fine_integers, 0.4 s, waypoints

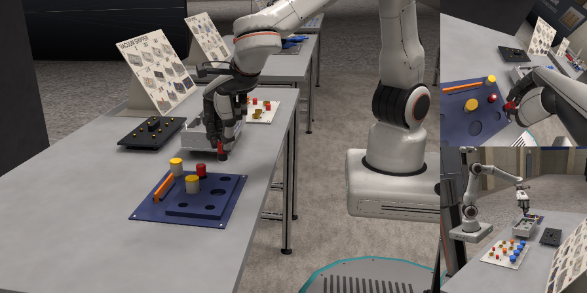R 485 265 98, 0 0 -100, 61 -79 0, 14, tips 21 48 177, 34 84 178, 9 84 178, -14 58 83, -31 58 75. Base. Camera 251 1203 468, 23 -90 -37, -97 -23 -4
48481,26475,9790,29682,10179,30,1450,2092,4837,17679,3395,8403,17809,864,8430,17781,-1395,5785,8341,-3059,5783,7541,0,0,0

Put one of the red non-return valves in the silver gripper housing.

52880,19137,13627,30337,7995,2,0,2293,6598,17123,3192,7404,17508,866,7682,17484,-1441,5971,7970,-3068,5944,7177,11,-12,1
